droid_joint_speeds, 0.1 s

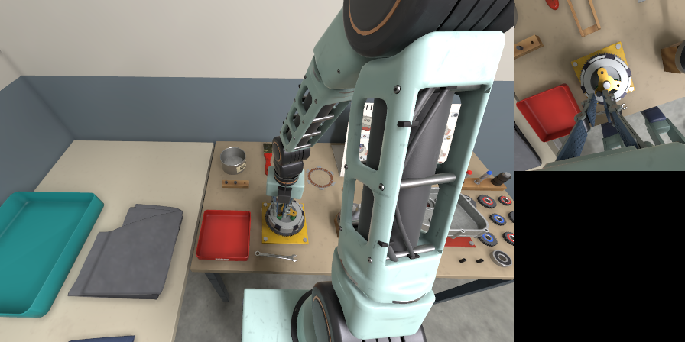R joints -5 22 8 136 -8 21 26, 350 70 123, 0 0 -100, -11 -99 0, 16. Torso joints 401. Base. Camera -4 136 753, 63 1 -77, 2 -100 0

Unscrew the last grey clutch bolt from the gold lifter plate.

[-0.52, 0.03, -0.54, -0.07, 0.58, 0.03, 1.57, 0.88, 0.000, 0.000, 0.000, 0.00]
